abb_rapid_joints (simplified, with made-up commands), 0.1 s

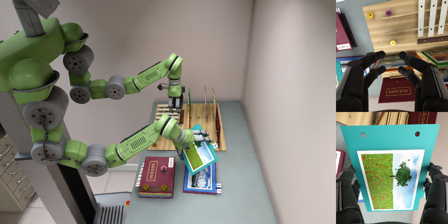R joints -6 -17 57 78 51 -104 31, 573 -68 155, 47 36 -80, 84 9 54, 126, tips 18 -77 144, 18 76 145, -18 75 145, -18 -77 144. L joints -2 -10 91 36 113 158 6, 512 172 203, 0 -3 -100, 31 95 -3, 26, tips 18 21 147, 18 -21 146, -18 -21 147, -18 21 146. Torso joints 684. Base. Camera 464 -847 904, 0 82 -57, 100 -5 -7
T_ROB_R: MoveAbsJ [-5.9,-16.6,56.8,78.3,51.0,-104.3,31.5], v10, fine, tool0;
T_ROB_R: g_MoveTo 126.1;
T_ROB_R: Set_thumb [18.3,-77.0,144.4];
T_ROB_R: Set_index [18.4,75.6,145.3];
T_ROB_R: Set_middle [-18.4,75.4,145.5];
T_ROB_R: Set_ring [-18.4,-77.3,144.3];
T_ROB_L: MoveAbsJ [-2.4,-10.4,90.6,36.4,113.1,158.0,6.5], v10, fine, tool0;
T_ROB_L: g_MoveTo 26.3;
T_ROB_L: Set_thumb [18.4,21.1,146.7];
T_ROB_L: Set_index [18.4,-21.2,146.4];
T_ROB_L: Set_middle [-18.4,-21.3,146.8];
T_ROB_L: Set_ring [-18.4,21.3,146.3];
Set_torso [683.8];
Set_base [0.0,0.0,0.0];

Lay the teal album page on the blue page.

T_ROB_R: MoveAbsJ [-9.1,-13.2,58.8,71.9,48.5,-113.0,43.9], v300, fine, tool0;
T_ROB_R: g_MoveTo 121.4;
T_ROB_R: Set_thumb [18.3,-62.9,149.2];
T_ROB_R: Set_index [18.4,55.1,151.3];
T_ROB_R: Set_middle [-18.4,54.2,151.5];
T_ROB_R: Set_ring [-18.4,-53.4,151.3];
T_ROB_L: MoveAbsJ [2.6,-16.9,89.6,42.1,115.8,154.1,7.1], v300, fine, tool0;
T_ROB_L: g_MoveTo 26.6;
T_ROB_L: Set_thumb [18.4,20.6,146.3];
T_ROB_L: Set_index [18.4,-20.7,146.5];
T_ROB_L: Set_middle [-18.4,-20.6,146.6];
T_ROB_L: Set_ring [-18.4,21.8,146.0];
